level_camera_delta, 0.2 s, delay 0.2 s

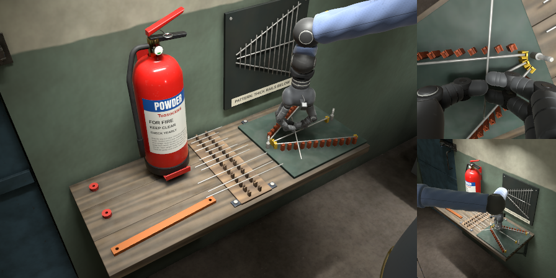R 291 858 1106, 0 100 -2, -100 0 3, 0, tips 0 -9 158, 15 8 159, -15 8 159. Base. Camera 925, -1 63 77, 100 2 0

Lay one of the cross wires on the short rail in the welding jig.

R538508572500464500500t500504497i500497498m500497498
